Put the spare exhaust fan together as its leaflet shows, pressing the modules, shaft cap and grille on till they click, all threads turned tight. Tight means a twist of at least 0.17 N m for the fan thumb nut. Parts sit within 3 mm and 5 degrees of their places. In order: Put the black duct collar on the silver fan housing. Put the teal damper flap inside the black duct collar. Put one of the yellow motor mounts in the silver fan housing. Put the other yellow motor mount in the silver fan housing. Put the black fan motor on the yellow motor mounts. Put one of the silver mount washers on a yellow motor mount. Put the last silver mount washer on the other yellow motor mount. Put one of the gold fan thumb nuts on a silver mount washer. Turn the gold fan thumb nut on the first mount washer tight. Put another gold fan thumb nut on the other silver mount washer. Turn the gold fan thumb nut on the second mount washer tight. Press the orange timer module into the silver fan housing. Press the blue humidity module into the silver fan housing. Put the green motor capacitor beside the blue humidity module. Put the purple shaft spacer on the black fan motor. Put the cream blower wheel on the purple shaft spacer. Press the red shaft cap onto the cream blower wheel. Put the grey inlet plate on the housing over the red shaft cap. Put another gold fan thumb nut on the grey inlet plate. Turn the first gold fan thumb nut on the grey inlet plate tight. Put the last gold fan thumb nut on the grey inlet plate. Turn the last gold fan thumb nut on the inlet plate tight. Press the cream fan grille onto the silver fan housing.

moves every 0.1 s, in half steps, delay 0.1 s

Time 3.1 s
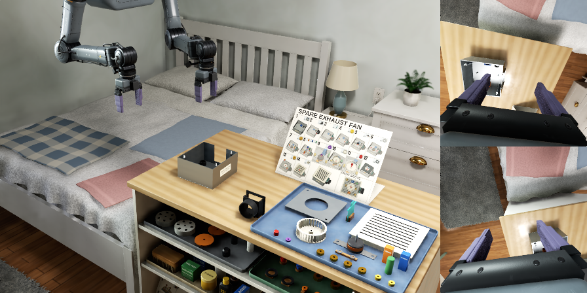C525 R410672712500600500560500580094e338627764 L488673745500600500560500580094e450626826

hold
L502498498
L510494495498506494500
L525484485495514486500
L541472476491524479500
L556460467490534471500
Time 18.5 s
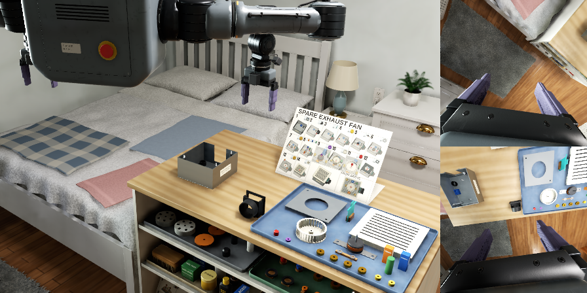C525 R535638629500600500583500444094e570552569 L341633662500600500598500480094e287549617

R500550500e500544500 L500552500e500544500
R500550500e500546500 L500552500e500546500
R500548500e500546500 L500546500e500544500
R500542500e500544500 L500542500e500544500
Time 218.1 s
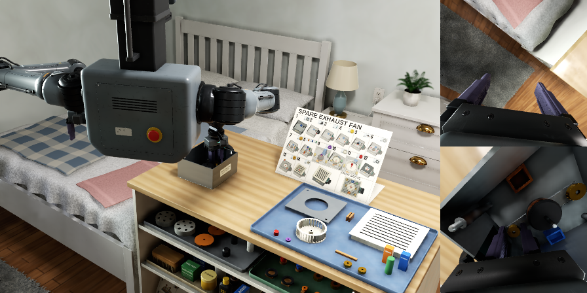C525 R500737713501600502418502443030e545642661 L365701692500600500598500479094e310618648

R498500500498398498500
R500502500498398498500
R502500500498396498500
R500498500498396498500e491470510
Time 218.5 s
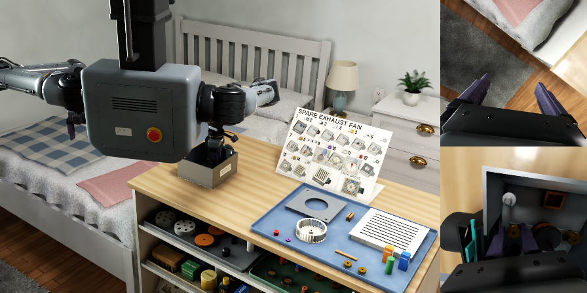C525 R501737713501600502482502402030e544636663 L365701692500600500598500479094e310618648

R498498500500398498500
R500500500500398498500
R502502498498398498500
R500500500498398498500e485468509
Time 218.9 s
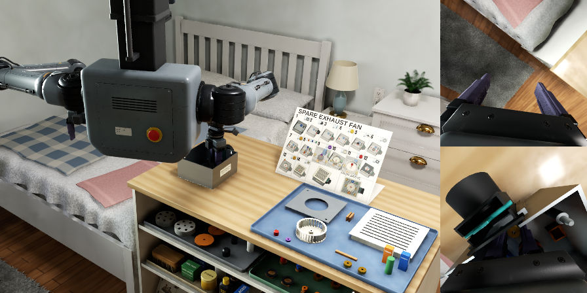C525 R500737713501600502557501418030e542630665 L365701692500600500598500479094e310618648

R498498502500396498500
R500498500500396498500
R500500500498398496500
R500500500498398496500e486484505
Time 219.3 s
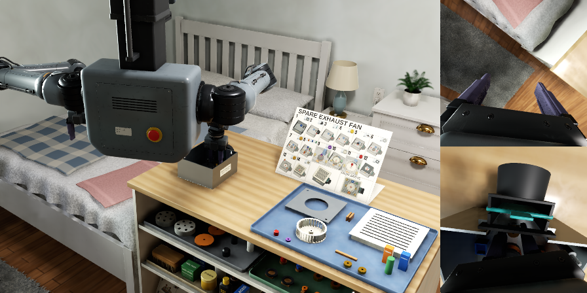C525 R501737713501600502598499482030e539624667 L365701692500600500598500479094e310618648

R500500500498398498500e498496500
R500500500498398498500e500500502
R500500500498398498500e498500502
R500500500498396498500e502504498
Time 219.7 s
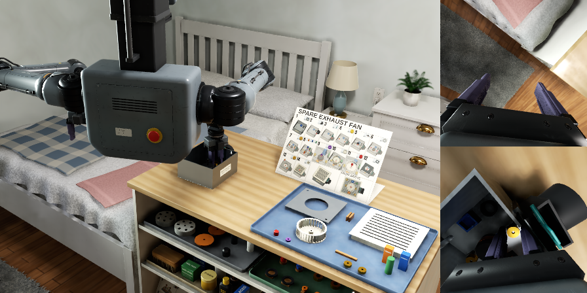C525 R500737713502600502582497557030e538622667 L365701692500600500598500479094e310619648

R500500500500398498500 Le500498500
R500502500500398498500e500496500
R500500500498398498500e500502502
R500498500498398498500
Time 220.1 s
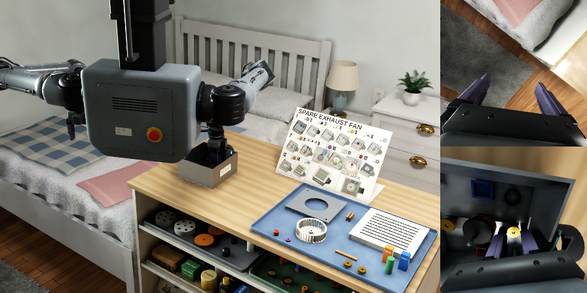C525 R500737713502600502518497598030e538621667 L365701692500600500598500479094e310618648

R500500500498404498500e490484505
R500500500498440498500
hold
R500500500500498500500
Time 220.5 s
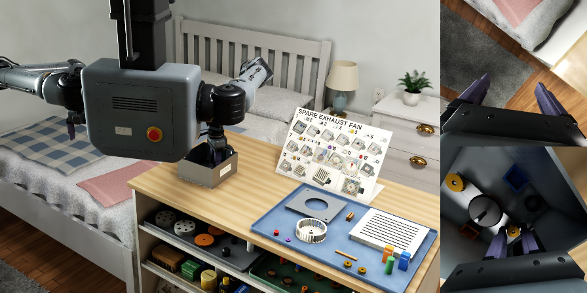C525 R500737713502600502463499593030e536619668 L365701692500600500598500479094e310618648

R500500500500500500470
hold
hold
hold
hold
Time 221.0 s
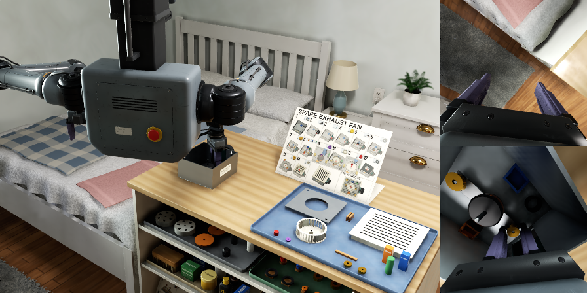C525 R500737713502600502463499593023e536619668 L365701692500600500598500479094e310618648

hold
R500500500500508500500
R500500500502544502500
R500500500502582502500
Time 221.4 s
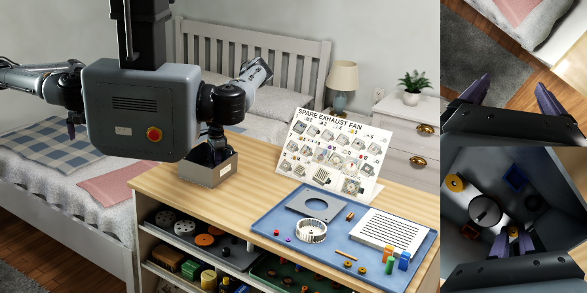C525 R500737713502600502469499595022e536619668 L365701692500600500598500479094e310618648

R500500500502600502500
R500502500504604504500
R500502502504604504500
R500502502504604502500
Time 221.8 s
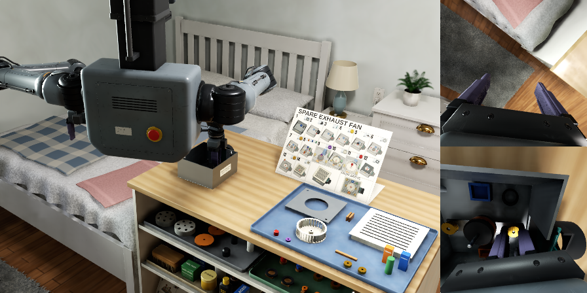C525 R500737713502600501552498586022e540627666 L365701692500600500598500479094e310618648

R500502502502604502500
R500502502504604502500
R500502502504604502500
R500502502502604504500
